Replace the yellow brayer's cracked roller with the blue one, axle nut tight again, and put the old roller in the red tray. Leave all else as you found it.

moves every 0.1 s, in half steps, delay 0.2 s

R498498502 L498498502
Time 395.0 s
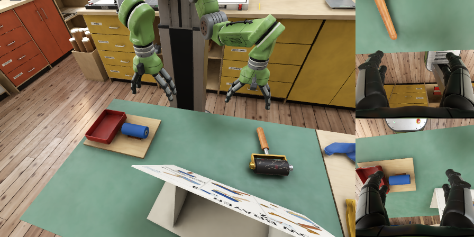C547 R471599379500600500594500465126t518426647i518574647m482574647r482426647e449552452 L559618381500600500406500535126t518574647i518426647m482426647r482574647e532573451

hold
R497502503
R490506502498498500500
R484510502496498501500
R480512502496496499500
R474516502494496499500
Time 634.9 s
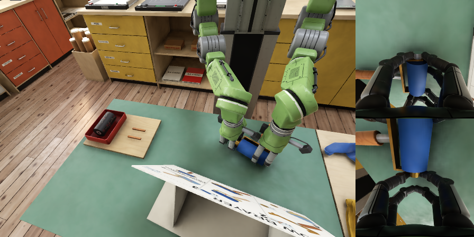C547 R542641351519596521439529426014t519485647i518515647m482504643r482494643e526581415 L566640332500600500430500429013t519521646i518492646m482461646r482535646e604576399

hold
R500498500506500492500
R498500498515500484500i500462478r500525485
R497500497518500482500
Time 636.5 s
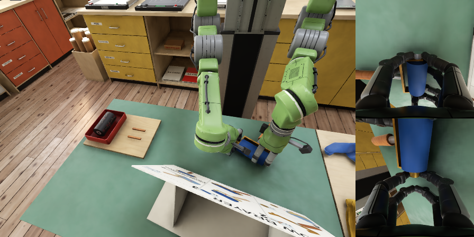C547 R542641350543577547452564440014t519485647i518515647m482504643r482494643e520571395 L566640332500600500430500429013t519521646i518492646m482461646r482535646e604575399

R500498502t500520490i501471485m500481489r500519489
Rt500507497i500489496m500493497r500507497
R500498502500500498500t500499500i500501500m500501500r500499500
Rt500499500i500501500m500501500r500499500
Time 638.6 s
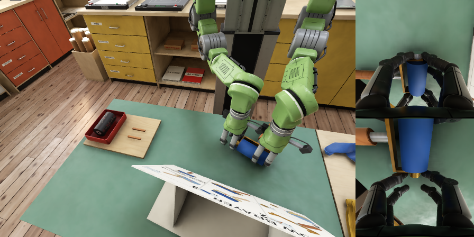C547 R542641351493599492436490424027t519479646i518522646m482521646r482479646e529586431 L566640332499600500430499429013t519521646i518492646m482462646r482535646e604576399

hold
hold
hold
Rt500501500i500498500m500499500r500502500
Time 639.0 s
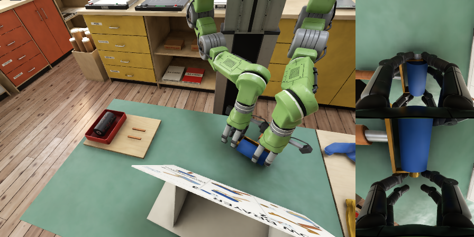C547 R542641351489599488437484424027t519479646i518522646m482521646r482479646e529587433 L566640332499600500430500429013t519521646i518492646m482461646r482535646e604575399

Rt500507500i500493500m500493500r500507500
Rt500506500i500494500m500495500r500505500
Rt500507498i500489496m500489496r500511496
Rt500517492i500474488m500475488r500525488
Rt500528484i500461475m500463476r500537476
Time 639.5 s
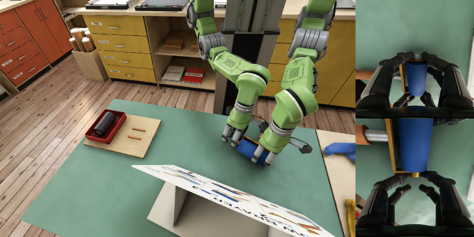C547 R542641351489599488437484424018t519483646i518517646m482515646r482485646e529587433 L566640332499600500430500429013t519521646i518492646m482462646r482535646e604576399

Rt500529483i500459473m500467478r500533477
Rt500531482i500458472m500469479r500531478
Rt500530483m500470480r500530479
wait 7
R500498500510502490500
R498498498520502481500
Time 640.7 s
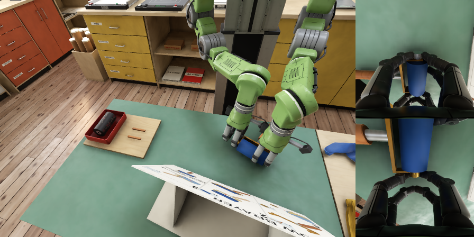C547 R542641351489599488437484424014t519485645i518515645m482505641r482495641e529587433 L566640332499600500430500429013t519521646i518492646m482461646r482535646e604576399

R497498497525500476500
R497498497524500478500
R498498498515500486500
hold
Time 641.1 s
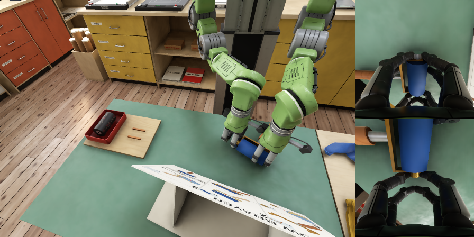C547 R542641351503600503436504423013t519485645i518515645m482505641r482495641e528583424 L566640332499600500430500429013t519521646i518492646m482462646r482535646e604575399

hold
R500498500508500492500
R498498498515500484500
R498498498518500482500
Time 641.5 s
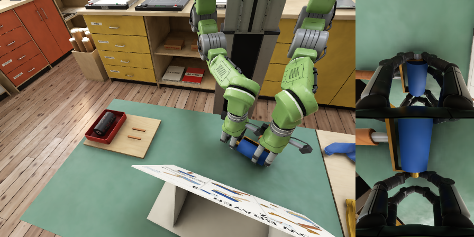C547 R542641351507599508436511424013t519486645i518515645m482505641r482495641e528581422 L566640332500600500430500429013t519521646i518492646m482462646r482535646e604576399

R498498498519500483500
R498498498512500489500
hold
hold
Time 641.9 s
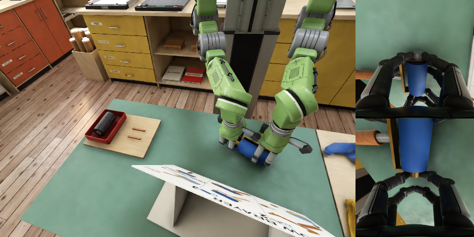C547 R542641351519596521439529426013t519485645i518515645m482505641r482495641e526578414 L566640332500600500430500429013t519521646i518492646m482462646r482535646e604575399

R500498500508500492500
R498500498517500484500
R498500498518500482500
R498500498517502484500
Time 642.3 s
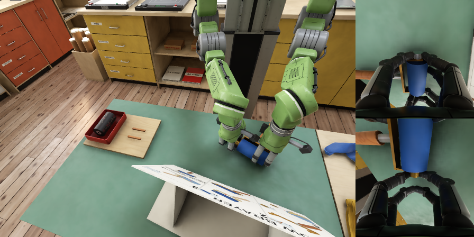C547 R542641351524594526441535428013t519485645i518515645m482505641r482495641e525576410 L566640332500600500430500429013t519521646i518492646m482462646r482535646e604576399

R498498500512502489500
hold
hold
R500498500506500492500
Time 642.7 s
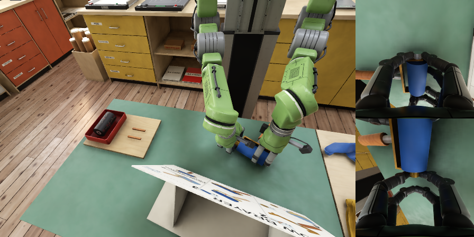C547 R542641351533588535444548433013t519485645i518515645m482505641r482495641e523574405 L566640332500600500430500429013t519521646i518492646m482462646r482535646e604575399

R500500500515500484500
R498500498520500481500
R498500498519500483500
R498498500510500490500
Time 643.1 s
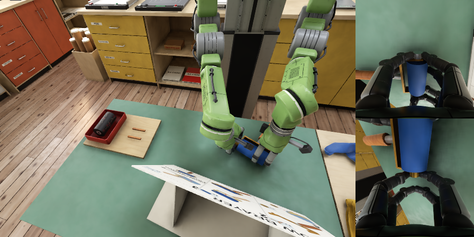C547 R542641351539582542448557436013t519485645i518515645m482505641r482495641e521571398 L566640332500600500430500429013t519521646i518492646m482462646r482535646e604575399

Re495528497
R500498502i501459473r500531479
hold
hold
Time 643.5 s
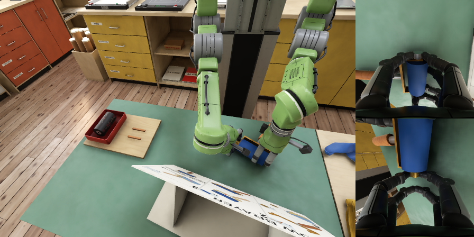C547 R541642351544577547452564440013t519485645i518514645m482505641r482495641e520570395 L566640332500600500430500429013t519521646i518492646m482462646r482535646e604575399

Rt499524488i501468482m500476485r500524485
Rt500508497i500488496m500491496r500509496
Rt500499500i500500501m500499500r500499500
Ri500501500m500501500
Rt500499499i500502499m500501499r500499499
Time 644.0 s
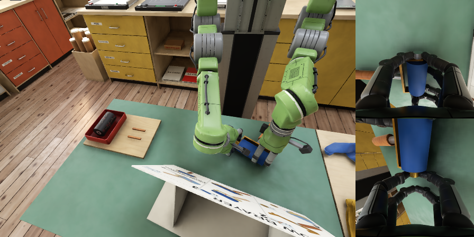C547 R541642350544577547452564440016t519483646i518515645m482506642r482494642e520570395 L566640332500600500430500429013t519521646i518492646m482462646r482535646e604575399

Rt500499499i500502499m500502499r500499499
Rt500498500i500502500m500502500r500498500
Rt500498500i500502500
R500498502m500501500r500499500
hold
R500498502498500502500t500501500
R503498503481500517500m500502501r500498501
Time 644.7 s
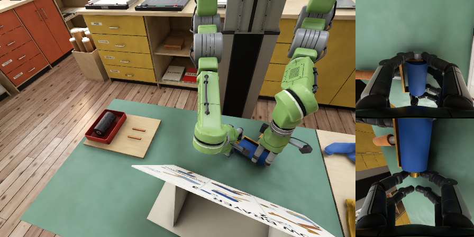C547 R541641350544577547452564440023t519480646i518519645m482509642r482491642e520570395 L566640332499600500430500429013t519521646i518492646m482462646r482535646e604576399

R506496507464500533500t500500501i500501501m500508503r500492503
R507494511454498543500
R508494510449500548500
R508498510446500551500
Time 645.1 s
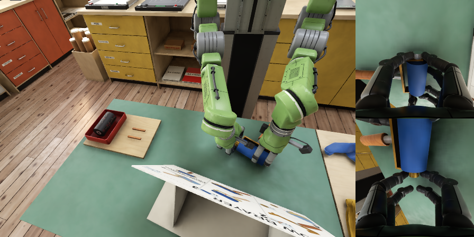C547 R542641351526593528441538429024t519480646i518520646m482514644r482486644e525575410 L566640332500600500430500429013t519521646i518492646m482462646r482535646e604575399

R508500510444500551500m500502501r500498501
R506498507452500543500
R501498504475500524500r500499500
hold
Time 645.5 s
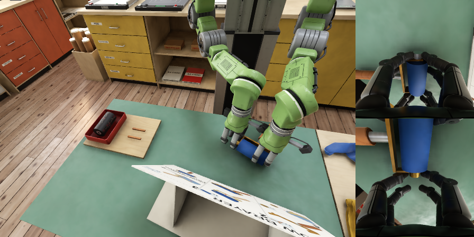C547 R542641351491599489436486424024t519480647i518520646m482517645r482483645e529583433 L566640332499600500430499429013t519521646i518492646m482462646r482535646e604576399

hold
R500502502
hold
hold
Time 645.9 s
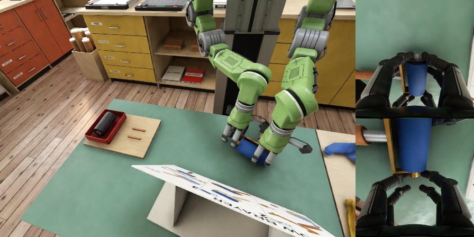C547 R542641351487598486437481425024t519480647i518520646m482517645r482482645e529584434 L566640332499600500430500429013t519521646i518492646m482462646r482535646e604576399

R501500504t500500499
hold
R500500502
Rt500499501m500502501r500498501
Ri500501500m500503501r500497501
Rt500500501i500499501m500500501r500499502
Rt500506500i500493501m500496501r500506501
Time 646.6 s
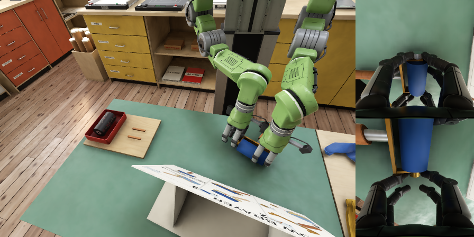C547 R542641351487598486437481425025t519479647i518520646m482519646r482481646e529584434 L566640332499600500430500429013t519521646i518492646m482462646r482535646e604576399

Rt500505500i500490501r500509501
Rt500505500i500494500m500495500r500506500
Rt499500500i500500499m500494500r500505500
Rt500512495i500482492m500485493r500515493
Rt500523488i500466481m500470483r500530482
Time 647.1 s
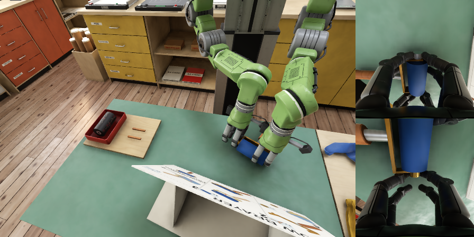C547 R542641351487598486437481425018t519483647i518516648m482515647r482487647e529584434 L566640332499600500430500429013t519521646i518492646m482462646r482535646e604576399

Rt500530483i500456471m500464474r500537473
Ri500457473m500469479r500531478
Rt500530483i500456471m500468478r500532477
Ri500455469m500468477r500532476
hold
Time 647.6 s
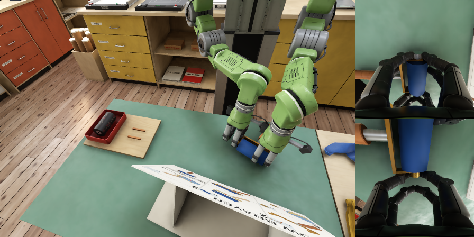C547 R542641351487598487437481425013t519485646i518515647m482505643r482496643e529584434 L566640332499600500430500429013t519521646i518492646m482462646r482535646e604576399

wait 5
Ri500456470
hold
hold
hold
hold
R500496500
hold
hold
R500496500510500490500
R498496498522500479500 Li499539472m499544483r499455482
R497496497525500476500
R497496497524500478500
R500496498513500487500
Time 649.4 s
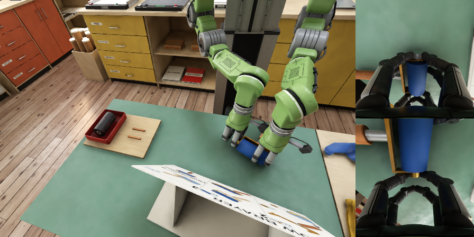C547 R542641351497600497436495423013t519485646i518514646m482505643r482496643e529581428 L566640332499600500430500429013t519521646i518492646m482462646r482535646e604575399

R500496500505500495500
Rt500531482i500457472m500468478r500532477
R502496502500500498500
R500496502502500498500
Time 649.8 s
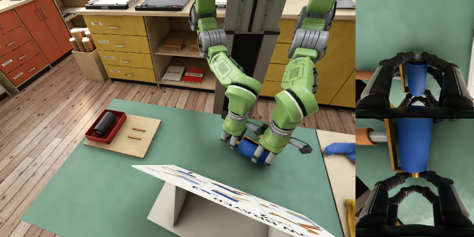C547 R542641351505600506436507424013t519485646i518514646m482505643r482496643e528580424 L566640332500600500430500429013t519521646i518492646m482462646r482535646e604575399

R500496500508500492500
R500498498515500484500
R498498498518500482500
R498498498518500482500
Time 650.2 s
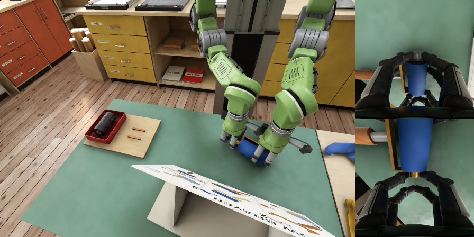C547 R542641351508599510436513424013t519485646i518514646m482505643r482496643e528578421 L566640332500600500430500429013t519521646i518492646m482462646r482535646e604575399

R500496500511500487500
Ri500458473m500469478
R500496502
hold
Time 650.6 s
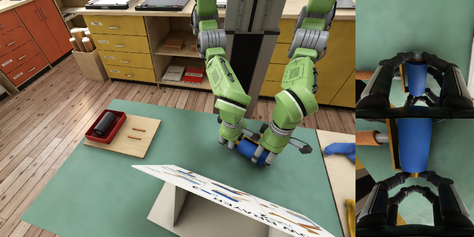C547 R542641351519596520438527426014t519485646i518514646m482505643r482496643e526576416 L566640331500600500430500429013t519521646i518492646m482462646r482535646e604575399

R500498500502500498500
R500498500508500492500 Li499539472m499544483r499455482
R498498498515498486500 Li499539472m499544483r499455482
R498498498518500482500 Li499539472m499544483r499455482
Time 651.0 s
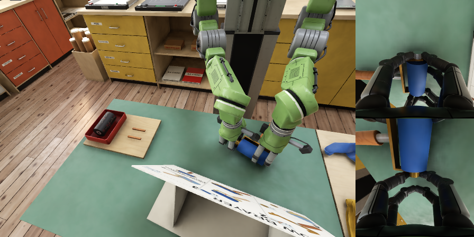C547 R542641351520596521439528426014t519485646i518514646m482505643r482496643e526575414 L566640332500600500430500429013t519521646i518492646m482462646r482535646e604575399

R498498498518500482500 Li499539472m499544483r499455482
R500496500511500487500 Li499539472m499544483r499455482
Li499539472m499544483r499455482
R500496502 Li499539472m499544484r499455482
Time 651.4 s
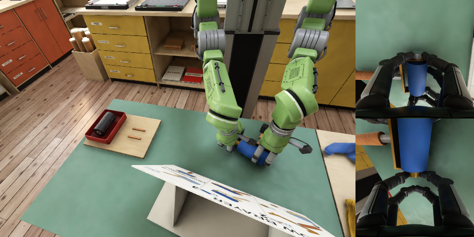C547 R542641351530590533443544431014t519485646i518514646m482505643r482496643e524572406 L566640332500600500430500429013t519521646i518492646m482462646r482535646e604575399

Li499539472m499544484r499455482
Li499539472m499544484r499455482
Rt500524487i500467482m500475485r500525484 Li499539472m499544483r499455482
Rt500509497i500487496m500491496r500509496 Li499539472m499544483r499455482
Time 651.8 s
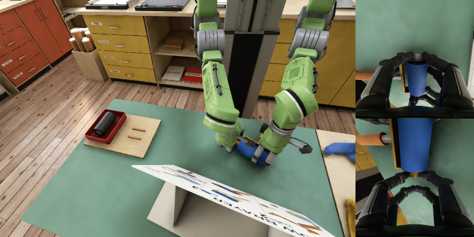C547 R542641351531589533443545431014t519485646i518514646m482505643r482496643e524572406 L566640332500600500430500429013t519521646i518492646m482462646r482535646e604575399

Rt500499500i500500501m500501500r500499500 Li499539472m499544484r499455482
Rt500499500i500501500 Li499539472m499544484r499455482
Rt500499499i500501499m500501499r500499499 Li499539472m499544483r499455482
Rt500498500i500501499m500501500r500499500e501516496 Li499539472m499544483r499455482
Rt500495500i500505500m500507501r500493501 Li499539472m499544483r499455482
